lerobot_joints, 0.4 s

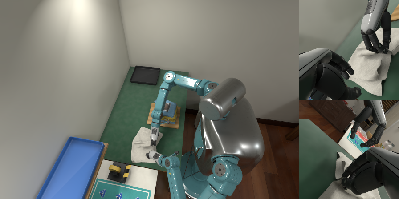R joints 88 37 -115 105 84 -14 -15, 427 -31 35, 4 20 -98, 19 96 21, 0, tips 16 44 122, 21 56 125, 4 55 123. L joints 47 46 -66 134 18 -71 53, 423 101 87, 15 -6 -99, -88 45 -16, 31, tips 15 -24 124, 21 -70 125, 4 -70 125. Torso joints 283. Base. Camera 356 466 1195, 10 -61 -78, -99 -9 -5
{"right_j1.pos": 87.7, "right_j2.pos": 36.7, "right_j3.pos": -115.4, "right_j4.pos": 105.0, "right_j5.pos": 84.1, "right_j6.pos": -13.5, "right_j7.pos": -14.8, "right_grip.pos": 0, "right_thumb_x.pos": 15.8, "right_thumb_y.pos": 43.8, "right_thumb_z.pos": 122.2, "right_index_x.pos": 21.3, "right_index_y.pos": 55.9, "right_index_z.pos": 124.8, "right_middle_x.pos": 4.1, "right_middle_y.pos": 55.5, "right_middle_z.pos": 123.4, "left_j1.pos": 46.5, "left_j2.pos": 45.6, "left_j3.pos": -66.3, "left_j4.pos": 133.5, "left_j5.pos": 17.6, "left_j6.pos": -71.2, "left_j7.pos": 52.6, "left_grip.pos": 32, "left_thumb_x.pos": 15.0, "left_thumb_y.pos": -23.9, "left_thumb_z.pos": 124.1, "left_index_x.pos": 21.5, "left_index_y.pos": -69.6, "left_index_z.pos": 124.8, "left_middle_x.pos": 4.3, "left_middle_y.pos": -70.0, "left_middle_z.pos": 125.1, "t1.pos": 282.8, "forward.pos": 0.0, "left.pos": 0.0, "turn_left.pos": 0.0}

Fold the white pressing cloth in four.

{"right_j1.pos": 87.7, "right_j2.pos": 36.7, "right_j3.pos": -115.4, "right_j4.pos": 104.9, "right_j5.pos": 84.2, "right_j6.pos": -13.5, "right_j7.pos": -14.9, "right_grip.pos": 0, "right_thumb_x.pos": 16.8, "right_thumb_y.pos": 54.1, "right_thumb_z.pos": 118.0, "right_index_x.pos": 19.9, "right_index_y.pos": 46.6, "right_index_z.pos": 121.5, "right_middle_x.pos": 4.2, "right_middle_y.pos": 54.2, "right_middle_z.pos": 122.8, "left_j1.pos": 57.6, "left_j2.pos": 45.2, "left_j3.pos": -66.8, "left_j4.pos": 124.0, "left_j5.pos": 40.0, "left_j6.pos": -63.0, "left_j7.pos": 34.2, "left_grip.pos": 35, "left_thumb_x.pos": 14.9, "left_thumb_y.pos": -22.5, "left_thumb_z.pos": 124.1, "left_index_x.pos": 21.5, "left_index_y.pos": -71.0, "left_index_z.pos": 124.8, "left_middle_x.pos": 4.3, "left_middle_y.pos": -70.2, "left_middle_z.pos": 125.1, "t1.pos": 283.0, "forward.pos": 0.0, "left.pos": -0.1, "turn_left.pos": 0.0}
